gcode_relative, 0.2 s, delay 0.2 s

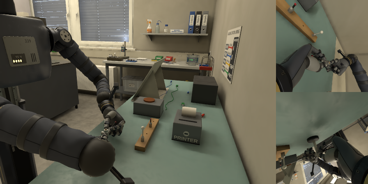R 541 -42 930, -27 96 -1, -69 -20 -70, 0, tips 11 41 123, 23 51 124, 7 61 127, -10 42 56, -22 42 51. L 522 20 929, 25 -97 1, -82 -21 53, 3, tips 15 -36 124, 24 -53 125, 6 -56 125, -10 -43 56, -22 -42 51. Camera 853 -439 1244, -41 86 -29, 90 44 2

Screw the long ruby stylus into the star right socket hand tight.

T1 G91 G1 X0.0 Y0.0 Z0.0 A0.0 B-0.3 C0.0 S2.8
T1 M100 (thumb) -2.9 -6.3 1.2
T1 M100 (index) 0.4 1.7 0.1
T1 M100 (middle) 0.2 6.7 1.8
T2 G91 G1 X0.0 Y0.0 Z0.0 A0.0 B0.0 C0.0 S0.0
